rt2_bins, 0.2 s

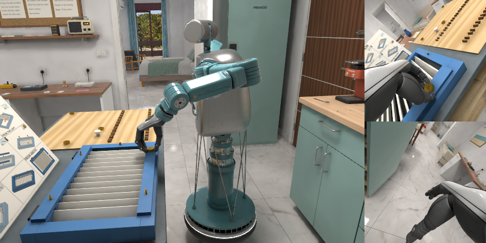R 261 -394 795, -8 0 -100, 100 0 -8, 96, tips 15 -12 123, 21 106 124, 4 106 125. L 261 624 948, 0 0 -100, -100 6 0, 22, tips 16 -28 125, 21 -69 126, 4 -62 126. Base. Camera 20 1445 1340, 14 -93 -33, -99 -14 -2

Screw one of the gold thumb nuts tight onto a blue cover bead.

0 128 128 128 128 128 128 0 128 128 128 128 128 128 128 128 128 128 128 128 128 128 58 240 128 122 127 128 132 127 128 128 127 128 128 128
